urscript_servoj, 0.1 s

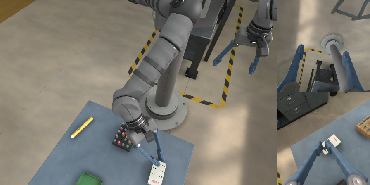R joints 107 -23 134 85 98 76 46, 725 -212 93, 56 42 -71, 60 -80 0, 9. L joints 106 38 -89 119 -111 114 -158, 416 120 230, 0 0 -100, -37 -93 0, 124. Camera 860 -294 734, -56 4 -83, 7 100 0
servoj([1.8615, -0.3964, 2.3311, 1.4825, 1.7047, 1.3224, 0.8020]) # right
rq_move(237) # right
servoj([1.8512, 0.6676, -1.5565, 2.0727, -1.9453, 1.9936, -2.7652]) # left
rq_move(0) # left

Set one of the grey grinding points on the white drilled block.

servoj([1.8419, -0.3957, 2.3338, 1.4709, 1.7300, 1.3126, 0.7886]) # right
rq_move(238) # right
